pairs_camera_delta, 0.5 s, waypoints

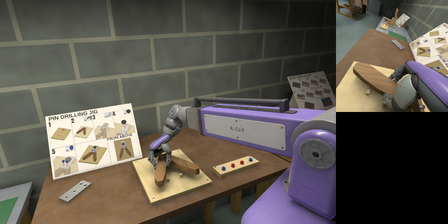R -31 225 854, 17 98 8, -99 16 4, 32, tips 16 22 122, 24 70 123, 6 69 123, -8 29 64, -17 31 56. Base. Camera 541, -7 -95 -31

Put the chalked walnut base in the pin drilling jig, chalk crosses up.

position x=+2 y=+19 z=+7 rotation rx=+0.1 ry=+0.0 rz=-0.1 grip=-15 thumb thumb_x=+4 thumb_y=+28 thumb_z=-11 index index_x=-2 index_y=-16 index_z=-4 middle middle_x=-1 middle_y=-13 middle_z=-5 ring ring_x=+0 ring_y=+0 ring_z=-1 little little_x=+0 little_y=+0 little_z=+1
